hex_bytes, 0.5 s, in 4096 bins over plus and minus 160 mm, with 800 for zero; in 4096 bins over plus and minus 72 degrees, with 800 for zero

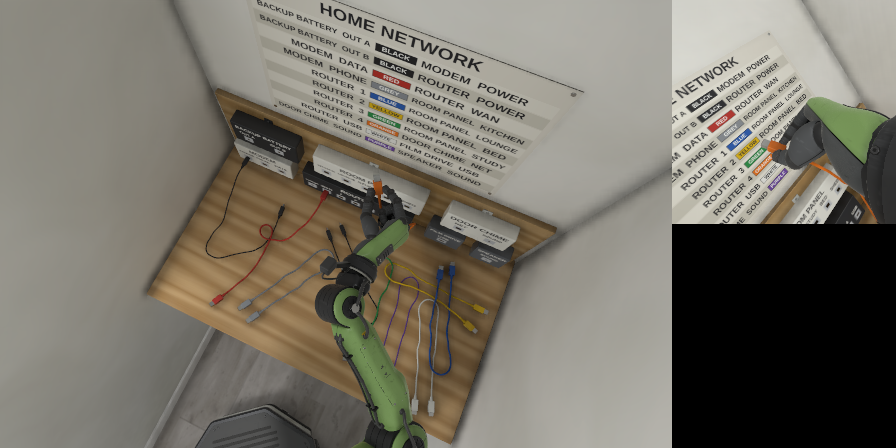R 77 785 317, -12 23 97, 97 -17 16, 3, tips 18 34 125, 16 59 125, 6 45 63, -10 43 56. Base. Camera 2063, -1 95 31, 100 1 0

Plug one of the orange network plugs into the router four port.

70173269E7AD6F073AFFF7F18047FF800800800800800800800800800800800800
